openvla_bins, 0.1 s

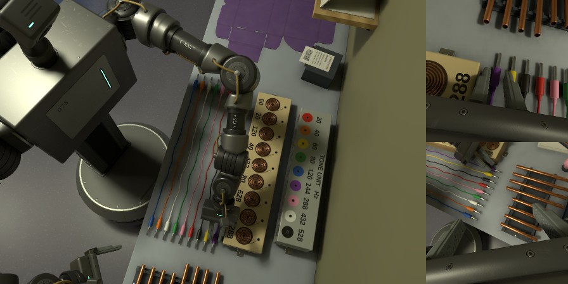R -234 332 867, 62 5 78, 35 87 -34, 110. L 7 301 1076, -16 87 46, -97 -23 9, 22. Base. Camera 1138, 0 -36 -93

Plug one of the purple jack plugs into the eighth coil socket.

128 128 128 128 128 128 255 128 130 132 128 128 128 52 128 128 128
